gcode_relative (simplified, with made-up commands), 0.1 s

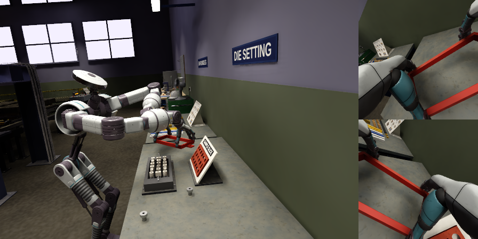R 784 19 976, 0 0 -100, 54 84 1, 119, tips 22 -27 145, 30 136 150, 5 135 152. L 586 147 976, 0 0 -100, -54 -84 0, 119, tips 21 27 145, 31 -136 150, 6 -136 152. Base. Camera 1044 -1515 1497, -18 96 -22, 98 17 -8

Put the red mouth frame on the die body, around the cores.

T1 G91 G1 X-3.7 Y-15.7 Z1.9 A0.1 B0.2 C-1.7 S119.0
T2 G91 G1 X0.6 Y-10.0 Z1.7 A0.2 B-0.1 C-1.9 S119.0
T2 M100 (middle) 0.7 1.2 -0.1
